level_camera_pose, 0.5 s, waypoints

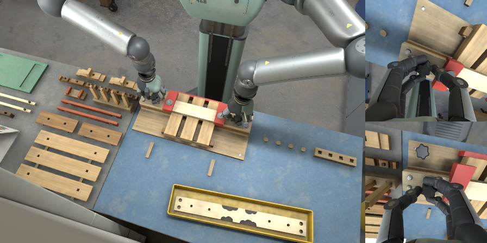R -151 977 598, 1 100 1, 100 -1 -6, 27, tips 0 -18 143, 23 3 141, 0 27 148, -23 5 142. L 182 977 494, 0 100 -1, -100 0 -1, 27, tips 0 18 144, 23 -7 143, 0 -26 147, -23 -6 142. Base. Camera 1064, -3 90 44, 100 3 0
R462744399501600501600499494027t500500500i500500500m500500500r500500500 L545744374500600499400500499027t500500500i500500500m500500500r500500500 B500500500

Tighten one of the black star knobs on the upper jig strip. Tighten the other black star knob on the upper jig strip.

R463744399501600501600499499011t500522490i500499499m500470489r500504502 L546744373500600500400500505012t500480491i500498501m500526491r500501500
